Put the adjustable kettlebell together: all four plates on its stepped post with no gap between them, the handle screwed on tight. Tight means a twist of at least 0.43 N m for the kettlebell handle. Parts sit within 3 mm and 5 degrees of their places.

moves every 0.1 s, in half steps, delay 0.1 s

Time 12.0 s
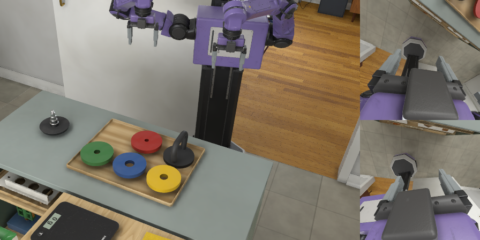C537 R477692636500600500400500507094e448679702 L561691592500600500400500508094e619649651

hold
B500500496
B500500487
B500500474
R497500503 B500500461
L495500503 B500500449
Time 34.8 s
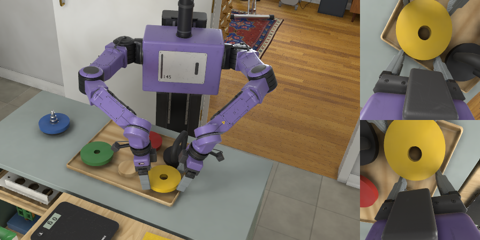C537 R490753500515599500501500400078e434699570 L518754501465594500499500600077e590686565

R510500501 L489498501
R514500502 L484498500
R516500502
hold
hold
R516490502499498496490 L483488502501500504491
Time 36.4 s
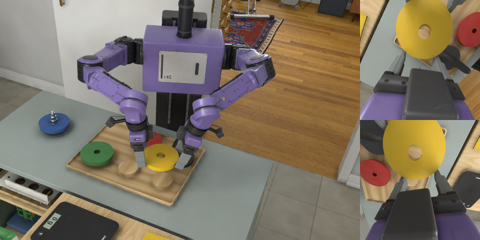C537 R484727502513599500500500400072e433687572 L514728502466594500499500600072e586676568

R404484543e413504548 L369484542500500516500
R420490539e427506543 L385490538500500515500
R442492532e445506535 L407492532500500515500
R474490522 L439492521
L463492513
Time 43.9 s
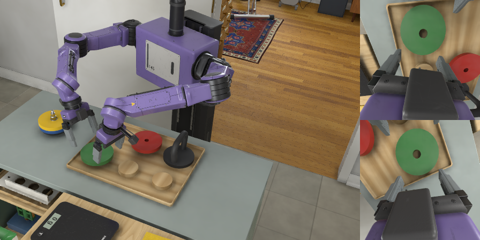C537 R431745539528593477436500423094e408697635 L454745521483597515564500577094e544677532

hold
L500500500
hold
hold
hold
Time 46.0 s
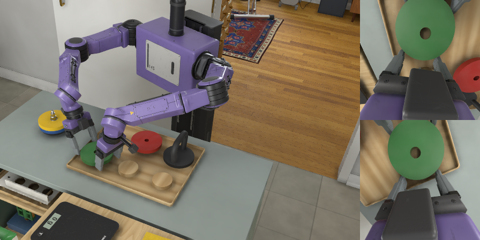C537 R431754539527594478437500422077e408702635 L453754521483598514563500578078e542680531

L486498513
hold
hold
R515490491497502497493 L486488513503502505492
R515476491 L486474513
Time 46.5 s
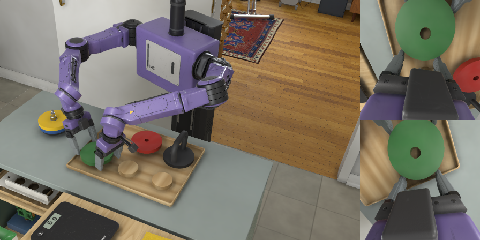C537 R431754539526594479437500422077e409702634 L453754521484598513563500578078e541680532

R515452489 L486450515
R517424492 L487424517
R518396494495500495496e508460494 L489396518
R515378498e509452496 L486378521
R497376510e500450508 L471376534506502508500
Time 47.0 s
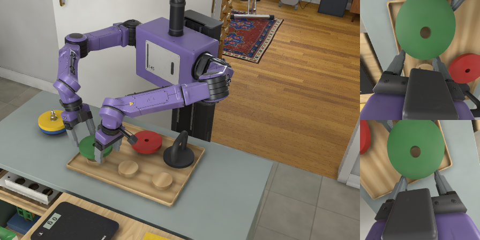C537 R430743539525595479437499422072e409697634 L453742520485598512563500578073e542676533

R476386527e485456525 L450388551508502510500
R451420551e463476548 L423420573509502513500
R431452567 L404452591511502515500
R420478578 L393478600511502515500e433502518
R415488579 L388488603512502516500
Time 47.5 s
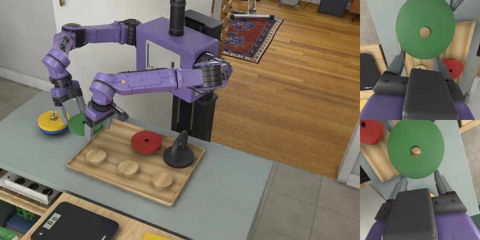C537 R419726548525594479437499422072e404689641 L442725530481597515562500578073e536668537

R417492580 L390492604512502518500
R419492580e462508581 L392492604512502518500
R419492582e467514578 L392492604512502518500
R417492582e473514572 L390490606512502518500
R417492580e478510567 L390492604512502518500
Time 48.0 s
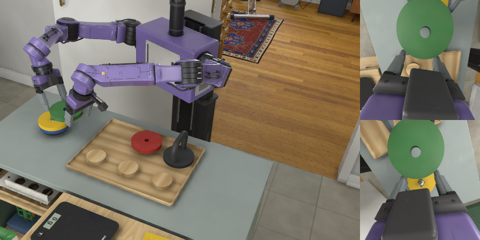C537 R399725567525594478437499422072e395690659 L421726548474594521563500578073e521670543

R423496575e483508564 L396494599512502518500
R441506559e487512548 L416506584511502515500
R465518538e491516533 L440514563
R490516516e495516513 L465514540
hold
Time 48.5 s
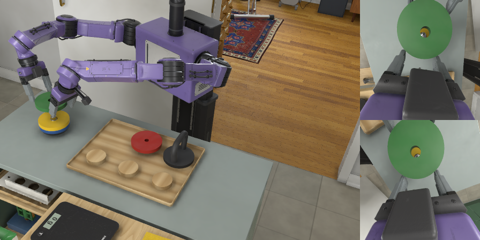C537 R382728582526594478437499422072e392693672 L405728563469592525563500578073e507675551

R514496493497500495500 L489496518
hold
R519492492
hold
R519504492 L494502515
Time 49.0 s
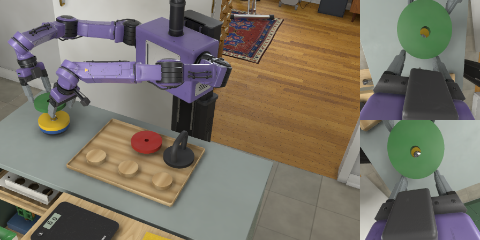C537 R381729582525594479437500423072e391694673 L404729563469591526563500578073e505676552

R520524493 L498524516504500507500
R522542495 L500540516
R520548495 L498548516
R516548494 L496546515
R516544494 L494544515
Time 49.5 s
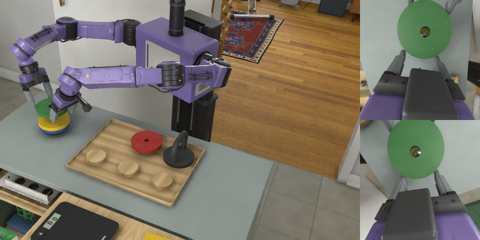C537 R382737583526594479437500423072e391696674 L405737564467591526563500578072e506677550

R515536491 L494536515
R517530492 L495530513
R517526492 L495526513
R517524492e498520499 L495524513
R515518491 L492518514
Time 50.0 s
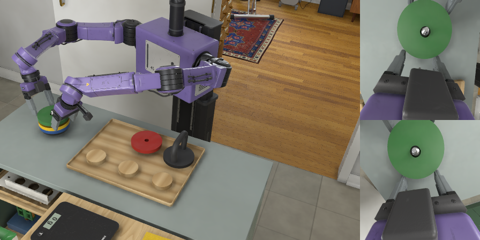C537 R382745583526594479437500423072e391700675 L405746564468591526563500578072e506681549

R515508491
hold
hold
R509502496497500495522 L499502510503500503522
R504498499 L503498505
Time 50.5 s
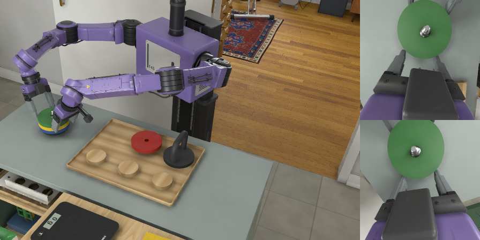C537 R382747583526594478437500423074e390701675 L405747564467591527563500578073e505682549

R497482505 L507482496
R495456505 L505456495e510486494
R499426504 L502426499e510474501
R504404501 L506404500e511464505
R524396494 L524396494499500498500e527452501
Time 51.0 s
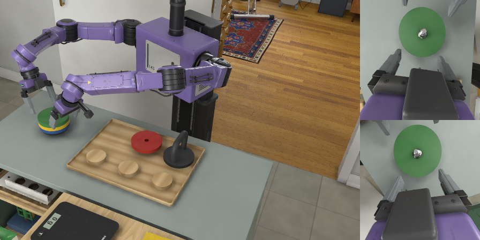C537 R382739583528593477437500423094e390699675 L405740564466590528563500578094e507680548

R549406486500498500500 L551406488495500495500
R585436477 L586434479494498492500
R609468471500496500500e504486485 L613466472492498490500
R626490467500496500500e504494476 L628488467493496488500
R631498466500496500500e506496470 L635498467493498488500
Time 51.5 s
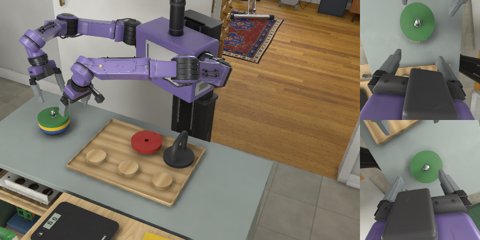C537 R397725579528593477438500422094e391692673 L420724561469592524562501578094e518669546

R631500466500496500500e508492463 L634500469491496487500
R631500466500496500500e511488457 L636500469491498485500
R631498466500496500500e514486454 L636498469491496485500
R631500466e518486447 L635500467491498485500
R629498465501496498500e521486442 L635500467491496485500
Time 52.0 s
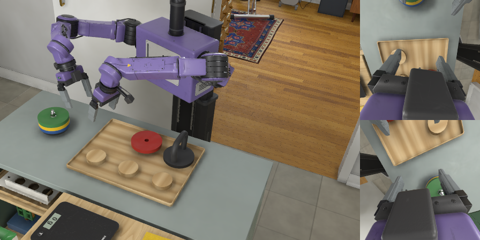C537 R424725571528594479440500420094e393690665 L448724554476596517560501580094e542662540

R629500465501496498500e524488438 L635500467491498485500
R631500466499496498500e530488433 L634500469491496485500
R631500466498496499500e537484431 L634500469491498485500
R630498468498496499500e544480427 L636500469491496485500
R628502467500496500500e548484428 L634504469491496485500
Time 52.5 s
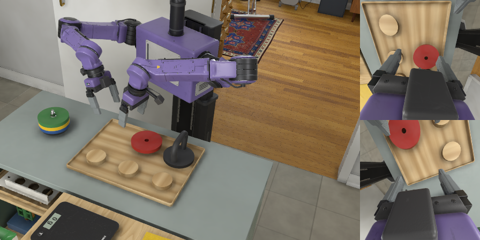C537 R452725564529593479442500419094e399687651 L475724547484598510558501581094e565663539

R622520470e547496432 L625522471493496486500
R607546472500498500500e543512437 L610546475493498486500
R571580481498498499500e526534455 L575582482
R536604489e508550475 L540606490
R511604497e496554491 L513606497
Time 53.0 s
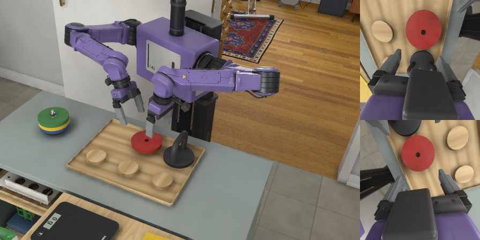C537 R474733558529594480444500417094e408687637 L498732541491599505556501583094e586673541

R499588502e495546497 L502588501
R499554502 L501554502
R499526502
hold
hold
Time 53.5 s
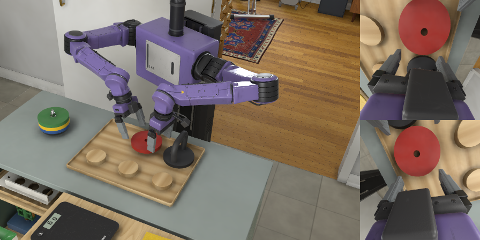C537 R475747558529593480444500417094e408695636 L499746541493600505556500583094e586679539

hold
hold
hold
R500512500 L500512500
R500524500 L498526499
